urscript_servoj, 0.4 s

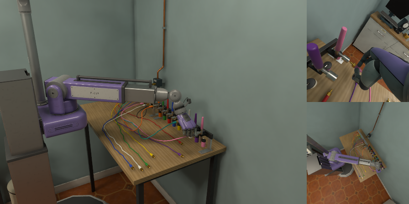R joints 39 88 136 -21 -65 57, 570 -471 102, 10 12 -99, 4 -99 -12, 0, tips 19 38 106, 19 56 103, 7 33 71, -8 29 64, -17 31 57. Torso joints 693. Base. Camera -190 -1332 742, 49 79 -36, 85 -53 0
servoj([0.6760, 1.5369, 0.136, -0.3656, -1.1345, 0.9866])
rq_move(255)
set_thumb([0.019, 0.038, 0.106])
set_index([0.019, 0.056, 0.103])
set_middle([0.007, 0.033, 0.071])
set_ring([-0.008, 0.029, 0.064])
set_little([-0.017, 0.031, 0.057])
set_torso([0.693])
set_base([0.000, 0.000, 0.0000])

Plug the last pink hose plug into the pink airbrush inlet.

servoj([0.6759, 1.5346, 0.137, -0.3508, -1.1093, 0.9696])
set_thumb([0.022, 0.064, 0.082])
set_index([0.025, 0.035, 0.084])
set_ring([-0.009, 0.030, 0.064])
set_little([-0.016, 0.031, 0.058])
set_base([0.000, 0.000, 0.0001])
